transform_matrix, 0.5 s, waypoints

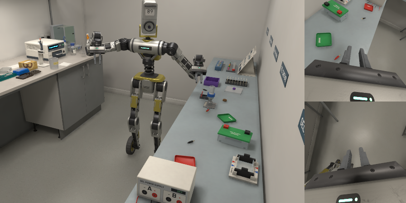R 475 -253 314, 39 20 -90, 45 -89 0, 24. L 346 508 229, 76 18 -62, 22 -97 0, 24. Base. Camera 2103 691 833, -87 -27 -41, -31 95 3
right matrix: 0.800 0.454 0.392 0.475 0.408 -0.891 0.199 -0.253 0.440 0.001 -0.898 0.314; gripper: 0.024
left matrix: 0.604 0.225 0.765 0.346 0.139 -0.974 0.176 0.508 0.785 0.000 -0.620 0.229; gripper: 0.024
base: 0.000 0.000 0.000

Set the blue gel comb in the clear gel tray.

right matrix: 0.800 0.454 0.392 0.476 0.408 -0.891 0.200 -0.254 0.440 0.000 -0.898 0.314
left matrix: 0.605 0.225 0.764 0.348 0.139 -0.974 0.177 0.508 0.784 -0.001 -0.621 0.229
base: -0.069 -0.002 0.061
